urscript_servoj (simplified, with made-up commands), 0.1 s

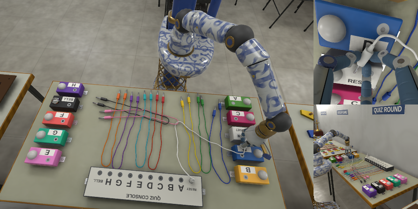R joints -33 62 -4 56 4 61 138, 590 324 62, 1 1 -100, -32 -95 -2, 15, tips 0 -17 146, 13 8 144, -12 9 145. Torso joints 531. Base. Camera 858 -105 844, -49 -1 -87, -7 100 3
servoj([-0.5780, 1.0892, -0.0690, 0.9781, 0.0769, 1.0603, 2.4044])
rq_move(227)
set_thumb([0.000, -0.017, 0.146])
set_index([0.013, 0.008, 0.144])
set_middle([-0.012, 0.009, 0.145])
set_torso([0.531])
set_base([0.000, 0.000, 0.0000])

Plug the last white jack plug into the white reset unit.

servoj([-0.5779, 1.0925, -0.0695, 0.9757, 0.0763, 1.0633, 2.4049])
rq_move(254)
set_thumb([0.000, 0.000, 0.138])
set_index([-0.004, -0.003, 0.134])
set_middle([0.004, -0.004, 0.135])
set_base([0.000, 0.000, -0.0001])
